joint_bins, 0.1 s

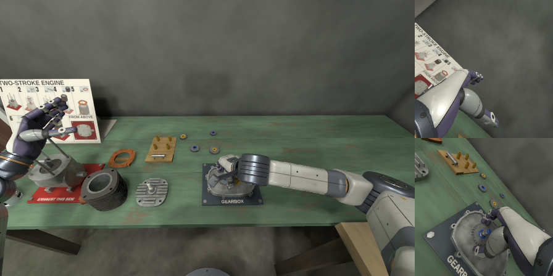R joints 55 41 -75 130 31 -83 64, 440 -71 39, 1 0 -100, 95 32 1, 61, tips 15 8 125, 23 84 125, 7 84 125, -10 41 59, -22 40 53. L joints -13 35 37 120 103 -28 30, 486 399 299, 61 -78 11, -73 -61 -31, 96, tips 15 12 123, 21 -106 124, 4 -106 125, -13 -107 122, -28 -104 102. Torso joints 599. Base. Camera 132 -1 554, 71 -1 -70, -1 -100 0

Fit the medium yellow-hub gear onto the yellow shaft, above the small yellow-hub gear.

132 127 131 130 134 124 127 168 128 131 128 128 125 128 128 125 128 128 128 130 128 128 129 128 128 128 128 128 128 128 255 128 128 128 128 128 128 128 128 128 128 128 128 128 128 128 128 128 128 128
